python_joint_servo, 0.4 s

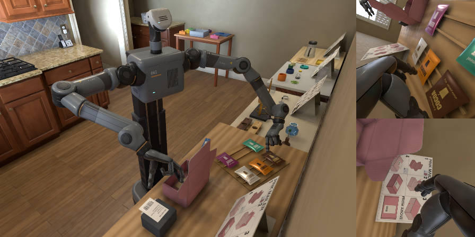R joints 32 93 -49 121 64 -21 -29, 600 -308 300, 60 -23 -77, 35 94 0, 96, tips 17 -13 122, 29 106 123, 6 107 125, -13 40 67. L joints 62 67 -124 56 25 53 11, 594 438 102, 47 -3 -88, -3 100 -6, 64, tips 16 9 123, 29 -101 125, 6 -44 75, -13 -40 67. Torso joints 785. Base. Camera 1124 -607 971, -69 48 -54, 58 82 -2
right.servo_j([0.566, 1.626, -0.858, 2.113, 1.118, -0.370, -0.507])
right.gripper.move(0.096)
right.move_thumb(0.017, -0.013, 0.122)
right.move_index(0.029, 0.106, 0.123)
right.move_middle(0.006, 0.107, 0.125)
right.move_ring(-0.013, 0.040, 0.067)
left.servo_j([1.088, 1.176, -2.164, 0.971, 0.443, 0.924, 0.190])
left.gripper.move(0.064)
left.move_thumb(0.016, 0.009, 0.123)
left.move_index(0.029, -0.101, 0.125)
left.move_middle(0.006, -0.044, 0.075)
left.move_ring(-0.013, -0.040, 0.067)
torso.move(0.785)
base.move(0.000, 0.000, 0.000)

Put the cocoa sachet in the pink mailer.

right.servo_j([0.565, 1.625, -0.858, 2.114, 1.116, -0.371, -0.505])
right.move_index(0.029, 0.106, 0.124)
right.move_ring(-0.013, 0.040, 0.066)
left.servo_j([1.045, 1.163, -2.128, 0.953, 0.479, 0.918, 0.128])
left.move_index(0.028, -0.101, 0.125)
